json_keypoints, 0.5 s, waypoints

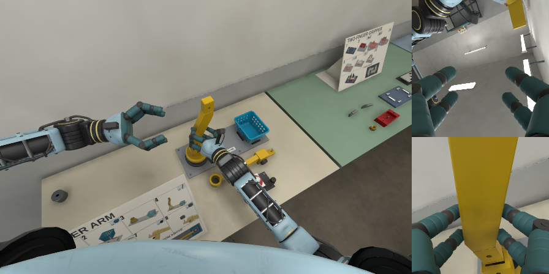R 501 54 208, 79 57 -24, 46 -80 -38, 37, tips 18 -26 130, 19 27 131, -19 27 131, -19 -27 131. L 393 142 393, 18 -98 0, 91 17 38, 58, tips 19 37 130, 19 -37 131, -19 -37 131, -19 37 131. Base. Head 3 57. Camera 123 6 764, 54 3 -84, 5 -100 0
{"right": {"points": [406.2, -14.4, 236.7, 487.4, 76.7, 218.6, 513.8, 30.8, 196.6], "thumb": [18.3, -26.2, 130.1], "index": [18.6, 27.4, 130.8], "middle": [-18.6, 26.7, 130.7], "ring": [-18.6, -26.9, 130.6]}, "left": {"points": [371.5, 260.3, 392.7, 428.3, 148.7, 407.9, 357.6, 135.8, 378.2], "thumb": [18.9, 37.2, 130.3], "index": [18.6, -36.8, 130.8], "middle": [-18.6, -37.2, 130.7], "ring": [-18.6, 37.0, 130.6]}, "base": [0.0, 0.0, 0.000], "head": [0.053, 0.994]}

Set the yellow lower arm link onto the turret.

{"right": {"points": [405.6, -14.3, 224.3, 490.2, 70.8, 203.3, 509.7, 36.8, 187.0], "thumb": [18.4, -6.0, 123.1], "index": [18.6, -7.5, 114.9], "middle": [-18.6, -6.9, 116.2], "ring": [-18.6, 6.5, 116.3]}, "left": {"points": [371.3, 260.0, 393.0, 428.3, 148.4, 408.1, 357.2, 135.5, 378.3], "thumb": [18.9, 37.4, 130.3], "index": [18.6, -37.4, 130.8], "middle": [-18.6, -38.2, 130.7], "ring": [-18.6, 38.0, 130.6]}, "base": [0.1, -0.2, 0.000]}
